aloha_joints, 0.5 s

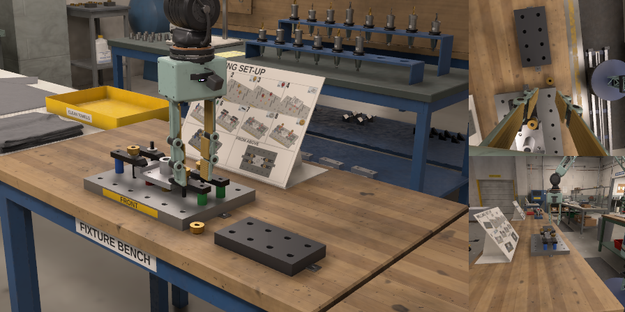R joints 12 37 107 0 35 93, 753 -150 981, 0 0 -100, -96 26 0, 48. Torso joints 159. Camera -124 -1056 1436, 70 63 -32, 67 -74 1
[0.206, 0.651, 1.873, 0.004, 0.617, 1.630, 0.28, 0.159]

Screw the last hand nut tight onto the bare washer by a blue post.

[0.242, 0.713, 1.912, -0.004, 0.521, 1.364, 0.28, 0.159]
